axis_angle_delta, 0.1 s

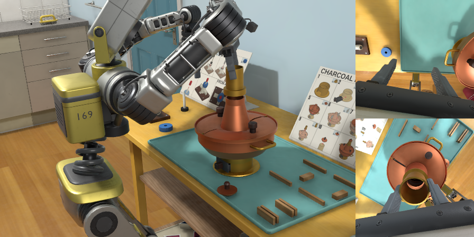R 404 -113 330, 13 -11 -98, -64 -77 0, 54. L 400 176 269, 0 0 -100, -10 -100 0, 79. Base. Camera -314 -1312 712, 37 86 -35, 91 -42 -6

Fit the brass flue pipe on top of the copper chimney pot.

right position: 0.0 0.0 -0.1; gripper: 4.4
